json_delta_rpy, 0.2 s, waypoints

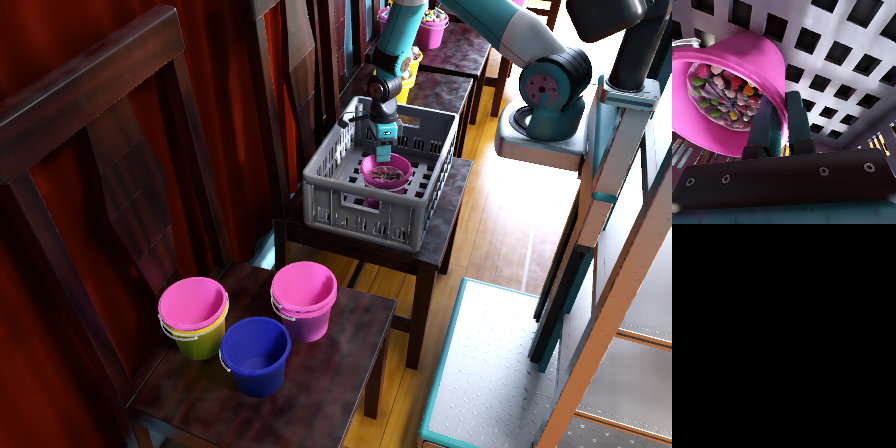R 591 -206 568, -5 11 -99, 48 -87 -12, 11. Camera 277 1012 1439, 25 -70 -66, -94 -34 1

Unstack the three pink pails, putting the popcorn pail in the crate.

{"arm": {"position": {"x": 0.2, "y": -0.4, "z": 6.5}, "rotation": {"roll": -0.4, "pitch": -0.2, "yaw": 0.0}, "grip": 0.34}}
